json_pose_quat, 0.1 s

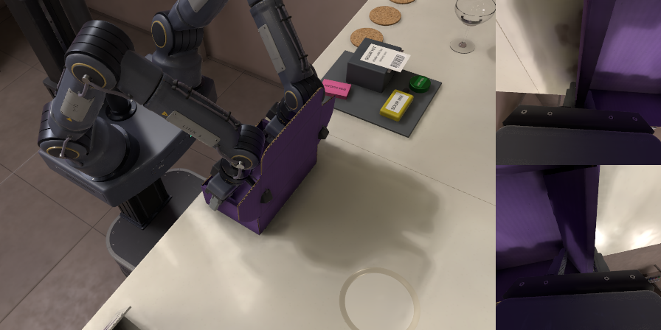R 402 -100 37, -34 -12 -93, -5 -99 15, 45. L 400 128 26, -43 1 -90, -4 -100 1, 9. Base. Camera 862 -509 940, -40 46 -79, 82 56 -10
{"right": {"position": [0.402, -0.100, 0.037], "rotation": [0.067, 0.982, -0.038, -0.171], "gripper": 0.045}, "left": {"position": [0.400, 0.128, 0.026], "rotation": [0.002, -0.975, 0.022, 0.220], "gripper": 0.009}, "base": [0.000, 0.000, 0.000]}

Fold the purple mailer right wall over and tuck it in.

{"right": {"position": [0.388, -0.104, 0.033], "rotation": [0.093, 0.969, -0.047, -0.224], "gripper": 0.043}, "left": {"position": [0.399, 0.127, 0.023], "rotation": [0.001, -0.975, 0.024, 0.222], "gripper": 0.000}}
